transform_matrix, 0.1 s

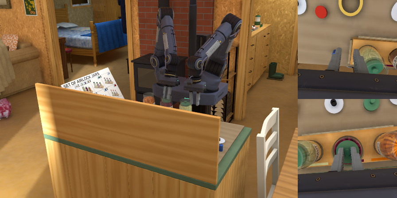R 374 16 141, 34 0 -94, 0 -100 0, 14. L 433 224 160, 0 0 -100, 1 -100 0, 25. Base. Camera 1903 857 783, -79 -50 -35, -52 85 -3
right matrix: 0.941 -0.001 0.338 0.374 -0.001 -1.000 -0.001 0.016 0.338 0.001 -0.941 0.141; gripper: 0.014
left matrix: 1.000 0.007 0.001 0.433 0.007 -1.000 0.002 0.224 0.001 -0.002 -1.000 0.160; gripper: 0.025
base: 0.000 0.000 0.000

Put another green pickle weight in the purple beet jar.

right matrix: 0.942 -0.001 0.337 0.374 0.000 -1.000 -0.003 0.016 0.337 0.003 -0.942 0.140; gripper: 0.025
left matrix: 1.000 0.007 0.001 0.433 0.007 -1.000 0.003 0.224 0.001 -0.003 -1.000 0.160
